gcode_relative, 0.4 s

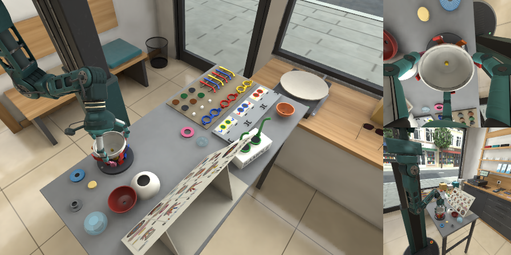R 26 283 108, 0 0 -100, -73 -68 0, 115, tips 0 -67 152, 56 32 153, -57 33 152. Base. Camera 224 821 759, -51 -41 -75, -63 78 1

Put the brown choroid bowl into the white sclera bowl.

G91 G1 X0.0 Y0.0 Z3.4 A0.0 B0.0 C0.0 S126.9
M100 (thumb) 0.0 -1.7 0.0
M100 (index) 3.4 1.2 0.0
M100 (middle) -2.3 1.2 0.0
